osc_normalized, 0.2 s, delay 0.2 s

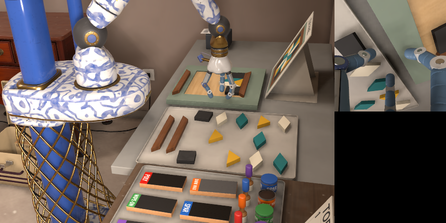R 456 180 872, 0 1 -100, 86 51 1, 55, tips 0 -36 147, 31 18 147, -31 18 147. Base. Camera 718 -1303 1594, -27 84 -46, 96 27 -7

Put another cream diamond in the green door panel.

[0.033, -0.178, -0.058, 0.002, 0.004, 0.215, 0.23, 0.000, 0.000, 0.000, 0.000, 0.000, 0.000, 0.000, 0.000, 0.000, 0.000, 0.000, 0.000]
